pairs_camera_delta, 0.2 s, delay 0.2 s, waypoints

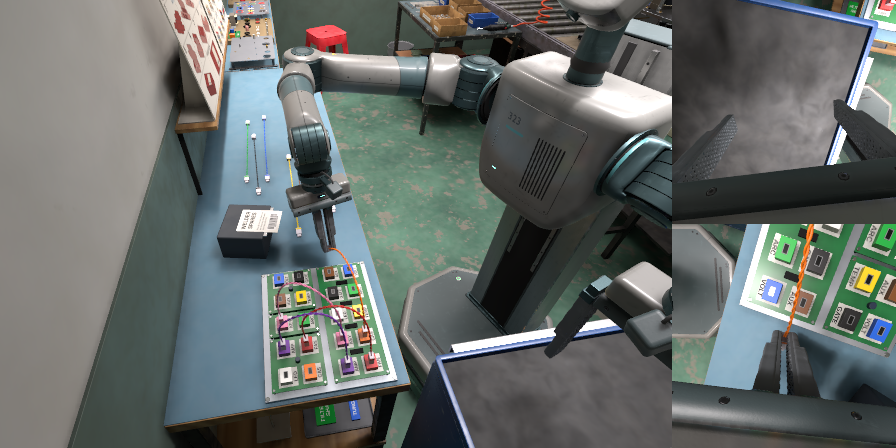R -18 48 879, 13 78 61, -93 30 -20, 8. L 312 199 431, 1 72 70, -47 -61 63, 128. Base. Camera 1509, -1 -72 -70

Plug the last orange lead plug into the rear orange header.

R: position x=-16 y=+16 z=-86 rotation rx=-15.9 ry=+1.9 rz=+2.3 grip=-8 | L: position x=+0 y=+0 z=+0 rotation rx=-0.1 ry=+0.0 rz=+0.0 | base forward=+0 left=+0 turn_left=+0.0
